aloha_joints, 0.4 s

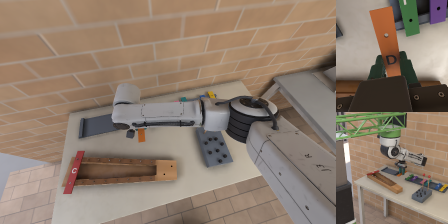R joints 5 63 -99 93 63 -84 79, 748 339 869, 0 0 -100, 22 -98 0, 29. Torso joints 517. Base. Camera 509 198 1422, 51 3 -86, 5 -100 0
[0.079, 1.105, -1.720, 1.622, 1.095, -1.464, 1.384, 0.31, 0.517, 0.000, 0.000, 0.000]

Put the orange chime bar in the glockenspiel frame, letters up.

[-0.107, 1.065, -1.677, 1.617, 1.060, -1.499, 1.606, 0.00, 0.518, 0.000, 0.000, 0.000]
